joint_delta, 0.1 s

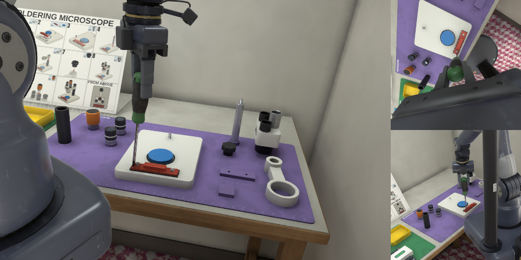R joints -9 20 113 0 48 35, 378 53 982, 0 0 -100, -43 -90 0, 31. Torso joints 547. Base. Camera -58 -331 1177, 78 46 -43, 54 -84 9

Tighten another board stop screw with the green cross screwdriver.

R502502503500496618490
